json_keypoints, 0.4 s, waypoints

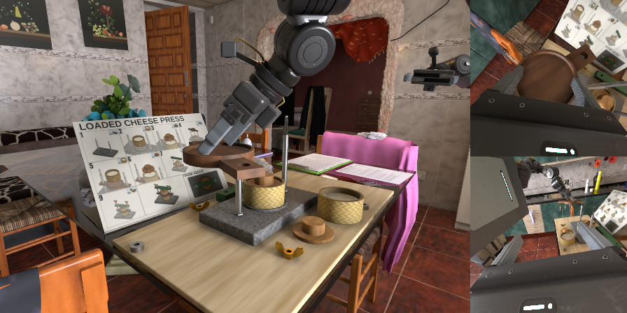R 359 -97 371, -35 93 -10, 93 36 10, 110. L 306 651 250, 51 43 -74, 65 -76 0, 96. Base. Camera -129 855 337, 86 -46 -23, -48 -88 -1
{"right": {"points": [401.3, -208.9, 383.6, 299.1, -120.5, 365.0, 419.7, -73.8, 378.0]}, "left": {"points": [245.5, 599.0, 339.5, 344.0, 606.5, 250.0, 268.9, 695.3, 250.2]}, "base": [0.0, 0.0, 0.000]}

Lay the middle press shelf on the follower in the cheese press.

{"right": {"points": [401.3, -209.3, 383.4, 299.1, -120.8, 364.7, 419.7, -74.2, 377.7]}, "left": {"points": [247.5, 587.8, 418.7, 344.9, 561.2, 329.1, 297.7, 675.8, 329.4]}}
